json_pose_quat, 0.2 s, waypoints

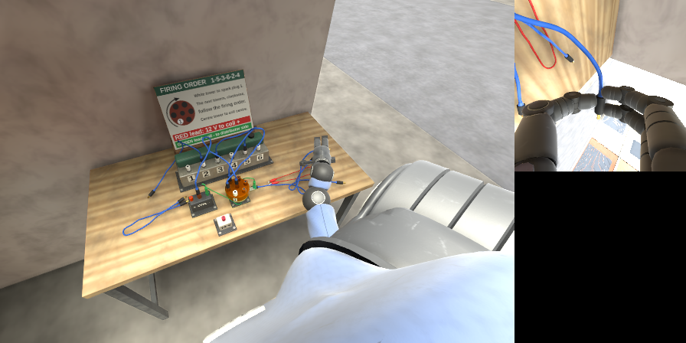R 507 -727 185, 53 -73 -42, 46 -17 87, 6, tips 0 -16 158, 15 11 160, -15 15 160. Base. Head -38 50. Camera 113 -53 900, 51 -40 -77, -62 -78 0
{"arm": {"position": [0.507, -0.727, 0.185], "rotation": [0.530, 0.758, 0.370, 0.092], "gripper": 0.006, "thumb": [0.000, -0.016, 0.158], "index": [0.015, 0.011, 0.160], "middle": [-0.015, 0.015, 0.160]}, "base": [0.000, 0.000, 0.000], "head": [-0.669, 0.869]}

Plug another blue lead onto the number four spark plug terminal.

{"arm": {"position": [0.506, -0.717, 0.198], "rotation": [0.522, 0.774, 0.303, 0.189], "gripper": 0.000, "thumb": [0.000, -0.002, 0.150], "index": [0.015, -0.001, 0.153], "middle": [-0.015, 0.003, 0.154]}, "base": [0.000, 0.000, 0.001], "head": [-0.665, 0.870]}
